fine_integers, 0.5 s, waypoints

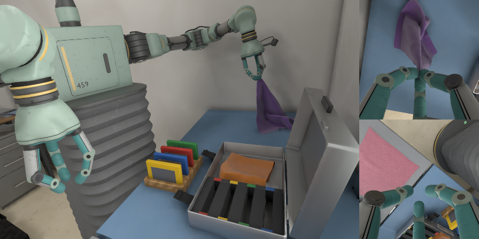R 380 -212 992, 0 0 -100, -46 89 0, 22, tips 0 -19 146, 17 10 146, -17 9 147. L 379 571 1031, 20 7 -98, 89 -43 15, 0, tips 0 7 146, 9 -4 147, -7 -2 147. Base. Camera 765 -276 1204, -68 64 -35, 71 69 -11
38025,-21222,99247,-7355,30540,-51,2228,0,-1897,14628,1681,968,14623,-1658,938,14692,37883,57070,103061,25949,16538,3213,35,0,746,14588,934,-417,14654,-659,-186,14694,0,0,0

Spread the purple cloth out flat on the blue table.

38042,-21267,99234,-7277,30564,-41,2258,0,-1965,14630,1715,961,14669,-1693,946,14705,36340,48607,113061,25835,15714,5127,0,0,-229,14032,-468,243,13839,907,521,13710,-1,-5,-4
